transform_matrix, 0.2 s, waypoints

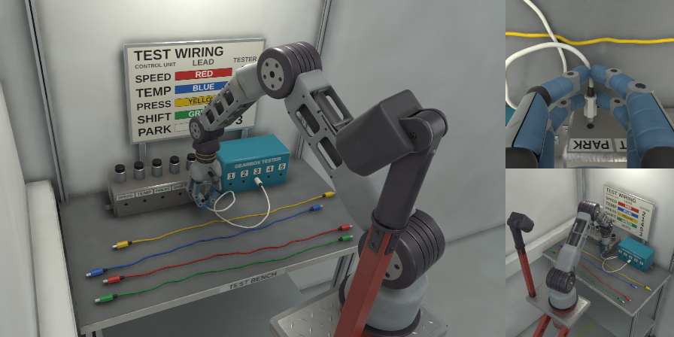R 804 110 54, -6 1 -100, 8 100 1, 0, tips 18 -7 147, 18 8 147, -18 13 145, -18 -12 145. Base. Camera -124 626 905, 67 -49 -56, -53 -84 10
matrix: -0.995 0.080 -0.061 0.804 0.080 0.997 0.015 0.110 0.062 0.010 -0.998 0.054; gripper: 0.000; thumb: 0.018 -0.007 0.147; index: 0.018 0.008 0.147; middle: -0.018 0.013 0.145; ring: -0.018 -0.012 0.145
base: 0.000 0.000 0.000

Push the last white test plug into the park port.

matrix: -0.994 0.080 -0.068 0.808 0.080 0.997 0.009 0.110 0.068 0.003 -0.998 0.057; thumb: 0.019 0.027 0.123; index: 0.018 -0.038 0.110; middle: -0.018 -0.028 0.117; ring: -0.018 0.028 0.117
